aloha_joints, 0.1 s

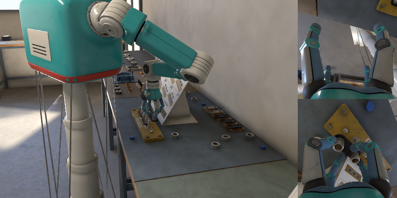R joints 41 47 -77 122 49 -83 20, 276 -192 107, -1 -1 -100, 44 90 -1, 67, tips 0 -39 123, 17 0 118, 0 42 123, -17 0 119. L joints 53 59 -68 129 -110 86 19, 324 228 222, -1 0 -100, 50 -87 -1, 126, tips 0 73 123, 73 0 123, 0 -73 123, -73 0 123. Torso joints 668. Base. Camera -523 -1038 597, 64 69 -34, 74 -68 -1
[0.926, 1.037, -1.180, 2.249, -1.915, 1.507, 0.324, 1.00, 0.000, 0.073, 0.123, 0.073, 0.000, 0.123, 0.000, -0.073, 0.123, -0.073, 0.000, 0.123, 0.713, 0.823, -1.345, 2.137, 0.860, -1.449, 0.347, 0.53, 0.000, -0.039, 0.123, 0.017, 0.000, 0.118, 0.000, 0.042, 0.123, -0.017, 0.000, 0.119, 0.668, 0.000, 0.000, 0.000]

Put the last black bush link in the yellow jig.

[0.926, 1.036, -1.180, 2.248, -1.915, 1.508, 0.325, 1.00, 0.000, 0.073, 0.123, 0.073, 0.000, 0.123, 0.000, -0.073, 0.123, -0.073, 0.000, 0.123, 0.675, 0.792, -1.355, 2.135, 0.808, -1.453, 0.421, 0.42, 0.000, -0.022, 0.119, 0.017, 0.000, 0.118, 0.000, 0.017, 0.117, -0.017, 0.000, 0.118, 0.668, 0.000, 0.000, 0.000]
